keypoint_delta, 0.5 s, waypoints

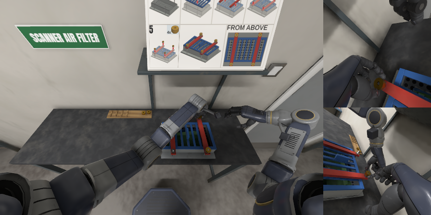R 375 504 341, -31 93 21, -76 -38 53, 65, tips 15 7 124, 21 86 126, 4 87 125, -12 87 122, -28 89 109. L 240 584 435, 0 100 0, -62 0 -79, 4, tips 0 -32 124, 31 -59 126, 6 -45 69, -10 -42 62, -22 -41 56. Base. Head 0 49. Camera 685, 0 75 66, 100 0 0

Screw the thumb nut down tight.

R500500500496498502503502497t500500500i500500500m500500500r500500500l500500500 L500500500491500489509500511t517509500i484491499m500500499r500500500l500500500 B500500500
